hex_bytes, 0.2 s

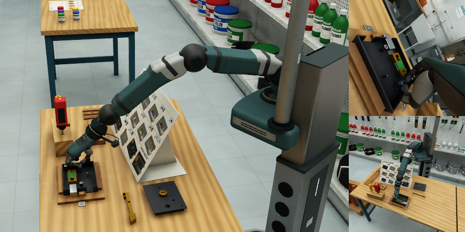R -319 1040 1482, -14 96 23, -86 0 -51, 3, tips 17 32 107, 19 57 109, 7 43 74. Base. Camera 1080, 2 48 87, 100 -3 0

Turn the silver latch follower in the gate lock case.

800800800800800800FFF7FE7F37EF7F98157EE800800800800800800
